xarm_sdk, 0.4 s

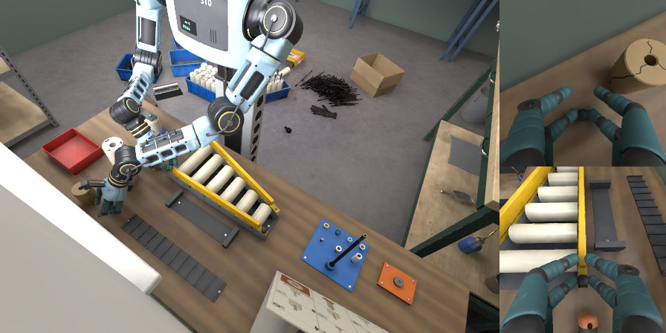R 380 46 840, 0 67 -75, 100 0 0, 6, tips 19 -12 129, 19 10 129, -19 15 131, -19 -15 130. L 603 -33 787, 49 -28 -82, -50 -87 0, 30, tips 19 23 131, 19 -23 131, -19 -14 130, -19 15 130. Base. Camera 688 527 1555, -53 -29 -80, -56 83 7
right.set_servo_cartesian([380.5, 45.7, 840.0, -179.8, -41.8, 89.7])
right.set_gripper_position(45)
right.move_thumb(18.6, -12.1, 129.3)
right.move_index(18.6, 10.1, 128.8)
right.move_middle(-18.6, 15.2, 130.6)
right.move_ring(-18.6, -15.4, 129.9)
left.set_servo_cartesian([603.5, -33.1, 787.4, -179.8, -34.7, -30.1])
left.set_gripper_position(225)
left.move_thumb(18.6, 22.8, 131.4)
left.move_index(18.6, -22.9, 131.3)
left.move_middle(-18.6, -14.1, 130.2)
left.move_ring(-18.6, 14.7, 130.3)
base.move(0.0, 0.0, 0.0)

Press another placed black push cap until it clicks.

right.set_servo_cartesian([381.0, 45.6, 849.4, -179.7, -41.8, 89.6])
right.set_gripper_position(43)
right.move_thumb(18.6, -11.6, 128.8)
right.move_index(18.6, 10.1, 128.9)
right.move_middle(-18.6, 9.5, 128.3)
right.move_ring(-18.6, -11.7, 128.8)
left.set_servo_cartesian([603.5, -32.9, 787.2, -179.8, -34.7, -30.1])
left.move_index(18.6, -22.8, 131.2)
left.move_middle(-18.6, 0.2, 124.4)
left.move_ring(-18.6, 0.5, 124.8)
